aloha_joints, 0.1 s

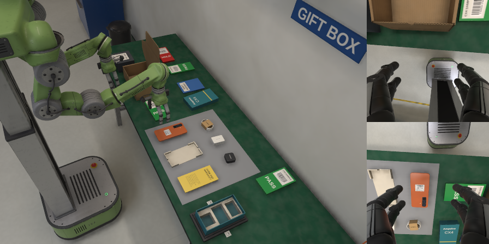R joints 5 -20 78 55 120 147 25, 479 -233 145, 0 0 -100, 0 100 0, 101, tips 18 -59 147, 18 59 146, -18 59 146, -18 -58 146. L joints -26 -50 84 82 106 153 -135, 360 107 156, 8 13 -99, -4 -99 -13, 119, tips 18 68 147, 18 -67 147, -18 -67 147, -18 67 147. Torso joints 745. Base. Camera 47 -1111 1133, 38 57 -73, 86 -50 5
[-0.445, -0.869, 1.463, 1.432, 1.853, 2.663, -2.357, 0.95, 0.018, 0.068, 0.147, 0.018, -0.067, 0.147, -0.018, -0.067, 0.147, -0.018, 0.067, 0.147, 0.091, -0.355, 1.358, 0.963, 2.103, 2.572, 0.441, 0.80, 0.018, -0.059, 0.147, 0.018, 0.059, 0.146, -0.018, 0.059, 0.146, -0.018, -0.058, 0.146, 0.745, 0.000, 0.000, 0.000]

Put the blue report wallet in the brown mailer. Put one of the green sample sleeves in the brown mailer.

[-0.448, -0.862, 1.463, 1.424, 1.852, 2.664, -2.356, 0.95, 0.018, 0.068, 0.147, 0.018, -0.068, 0.147, -0.018, -0.068, 0.147, -0.018, 0.068, 0.147, 0.094, -0.348, 1.353, 0.959, 2.106, 2.570, 0.440, 0.81, 0.018, -0.059, 0.147, 0.018, 0.059, 0.146, -0.018, 0.059, 0.146, -0.018, -0.059, 0.146, 0.745, 0.003, -0.004, -0.001]
